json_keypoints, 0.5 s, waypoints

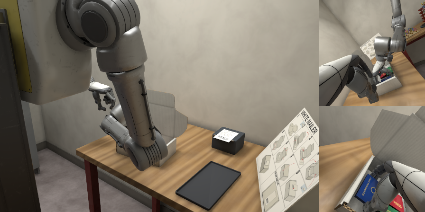R 510 32 23, -1 0 -100, 100 2 -1, 75, tips 11 5 134, 26 97 135, 7 96 135, -11 47 60. L 486 170 184, 7 -33 -94, -18 92 -34, 12, tips 16 -31 122, 18 -70 124, 7 -47 80, -11 -43 71. Base. Camera -362 -635 618, 80 49 -34, 52 -85 1
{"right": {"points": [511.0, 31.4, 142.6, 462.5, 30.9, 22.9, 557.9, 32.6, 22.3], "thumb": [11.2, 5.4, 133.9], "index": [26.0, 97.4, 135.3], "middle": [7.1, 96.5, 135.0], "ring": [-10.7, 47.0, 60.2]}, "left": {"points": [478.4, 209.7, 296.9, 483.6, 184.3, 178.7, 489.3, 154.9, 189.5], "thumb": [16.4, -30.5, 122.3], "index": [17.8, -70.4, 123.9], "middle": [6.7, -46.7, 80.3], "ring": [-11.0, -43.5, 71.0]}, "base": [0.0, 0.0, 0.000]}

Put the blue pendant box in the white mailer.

{"right": {"points": [510.5, 31.8, 149.9, 460.7, 31.2, 30.2, 558.9, 33.0, 29.6], "thumb": [11.2, 4.4, 133.9], "index": [26.1, 99.9, 135.2], "middle": [7.1, 97.6, 135.0], "ring": [-10.7, 46.4, 60.3]}, "left": {"points": [506.6, 221.5, 324.5, 508.8, 173.6, 212.1, 532.7, 141.5, 235.8], "thumb": [15.3, -21.0, 122.3], "index": [16.7, -81.0, 123.9], "middle": [6.6, -46.7, 80.2], "ring": [-11.0, -43.5, 71.2]}}
